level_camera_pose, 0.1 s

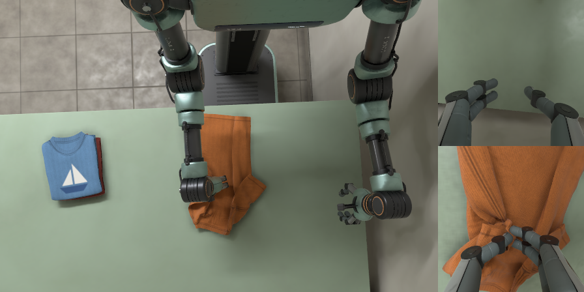R -1 1181 -57, 24 97 1, 92 -23 30, 0, tips 0 -5 142, 12 6 144, -12 6 144. L 399 1093 -114, -14 99 -9, -5 9 100, 44, tips 0 31 146, 12 -30 147, -12 -30 147. Base. Camera 1215, 1 100 6, 100 -1 0
R500795236524597501592477530000t500500500i500500500m500500500 L600773222486599491495509600044t500500500i500500500m500500500 B500500500

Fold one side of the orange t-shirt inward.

Rt500517491i500485493m500486493
